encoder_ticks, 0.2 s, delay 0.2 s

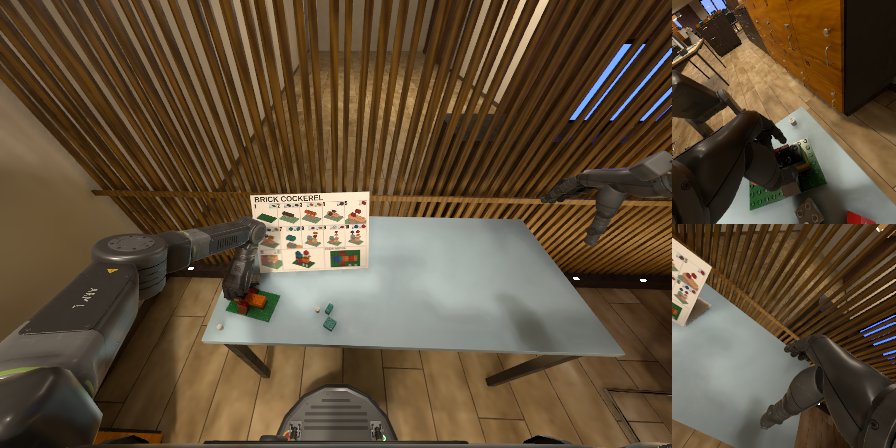R joints 31 102 -22 110 -88 60 -162, 396 -470 444, 0 0 -100, 100 0 0, 96, tips 15 -12 123, 21 106 124, 4 106 125, -13 107 122, -28 104 102. L joints 68 27 -107 51 92 -96 -159, 429 327 80, 3 21 -98, 99 -17 -1, 25, tips 14 -19 124, 15 -75 126, 7 -44 68, -10 -41 60, -22 -40 55. Torso joints 386. Base. Head 0 46. Camera 72 -2 759, 69 0 -72, 0 -100 0
2404,3204,1797,3302,1045,2732,204,96,15,-12,123,21,106,124,4,106,125,-13,107,122,-28,104,102,2824,2351,835,2626,3094,951,237,25,14,-19,124,15,-75,126,7,-44,68,-10,-41,60,-22,-40,55,386,0,0,2048,2048,2570

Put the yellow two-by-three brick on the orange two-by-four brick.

2405,3203,1798,3302,1046,2734,204,96,15,-12,123,21,106,124,4,106,125,-13,107,122,-28,104,102,2856,2386,890,2544,3211,893,337,25,15,-20,124,15,-75,126,7,-43,74,-10,-41,65,-22,-40,58,385,0,0,2048,2047,2570
